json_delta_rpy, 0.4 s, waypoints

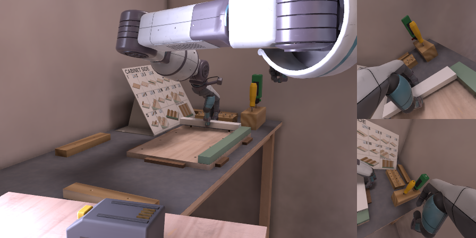R 629 -389 1063, 0 0 -100, 92 -40 0, 5, tips 24 40 133, 26 77 136, 9 54 93. L 784 -164 902, 1 0 -100, -49 87 0, 30, tips 22 -33 153, 31 -82 154, 7 -83 154. Base. Camera -449 855 1259, 80 -56 -21, -57 -82 0

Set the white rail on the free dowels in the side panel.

{"right": {"position": {"x": 2.0, "y": -0.2, "z": -0.4}, "rotation": {"roll": 0.0, "pitch": 0.1, "yaw": 0.0}, "thumb": {"thumb_x": -0.1, "thumb_y": -0.8, "thumb_z": -0.5}, "index": {"index_x": 0.4, "index_y": 0.6, "index_z": -0.7}, "middle": {"middle_x": 0.0, "middle_y": 0.3, "middle_z": -1.6}}, "left": {"position": {"x": -1.6, "y": 1.1, "z": -16.0}, "rotation": {"roll": 0.2, "pitch": 0.2, "yaw": 0.1}, "grip": 0.13, "thumb": {"thumb_x": 4.0, "thumb_y": -31.8, "thumb_z": -10.1}, "index": {"index_x": -1.0, "index_y": 19.6, "index_z": -6.6}, "middle": {"middle_x": 0.2, "middle_y": 12.1, "middle_z": -4.1}}, "base": {"forward": 0.1, "left": 0.2, "turn_left": 0.0}}
